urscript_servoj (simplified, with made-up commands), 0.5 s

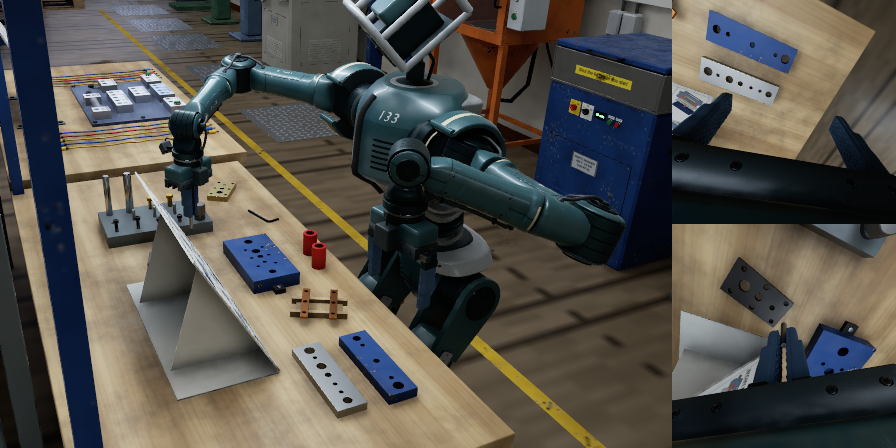R joints 98 50 -104 104 -88 81 108, 459 -236 124, 1 -1 -100, -82 -57 0, 7. L joints 110 96 -89 127 -78 108 -137, 287 401 239, 0 0 -100, -18 98 0, 110. Torso joints 378. Base. Camera 821 1221 809, -41 -80 -43, -90 44 4
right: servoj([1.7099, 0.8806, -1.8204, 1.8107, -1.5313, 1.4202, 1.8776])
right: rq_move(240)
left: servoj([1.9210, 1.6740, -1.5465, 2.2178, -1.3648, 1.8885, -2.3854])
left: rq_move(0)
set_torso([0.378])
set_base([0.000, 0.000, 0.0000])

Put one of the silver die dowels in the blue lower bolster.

right: servoj([1.6859, 0.6706, -1.8237, 2.0785, -1.5873, 1.3753, 2.0145])
right: rq_move(255)
left: servoj([1.9216, 1.6737, -1.5457, 2.2173, -1.3639, 1.8897, -2.3852])
set_base([0.000, 0.000, -0.0002])
